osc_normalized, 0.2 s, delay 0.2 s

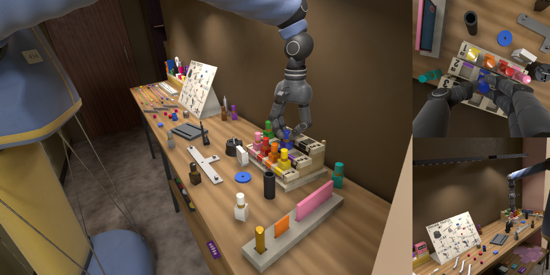R 940 -276 960, -8 1 -100, -57 82 5, 7, tips 0 -14 175, 15 16 177, -15 14 177. Base. Camera 639 -932 1323, 5 89 -45, 98 -12 -13

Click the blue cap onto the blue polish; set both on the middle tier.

[0.000, 0.000, 0.000, 0.000, 0.000, 0.000, 0.79, 0.000, -0.016, 0.003, 0.000, 0.022, 0.003, 0.000, 0.020, 0.003, 0.000, 0.000, 0.000]
